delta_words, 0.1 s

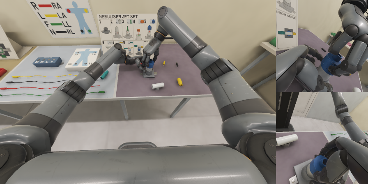R 78 380 491, -1 100 1, -80 0 -60, 40, tips 18 16 124, 26 72 125, 6 71 124, -14 43 56. L 70 426 499, 73 38 -57, -62 1 -78, 43, tips 17 -6 124, 27 -87 125, 6 -44 75, -13 -40 67. Base. Camera 483, 0 82 57, 100 0 0

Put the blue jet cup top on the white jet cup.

R down 6 away 1 tipaway 0 close 15t504537489i498481495m500482494r500500500 L down 2 away 1 tipaway 0 close 1t500499500i500501500m500500500r500500500 B500500500
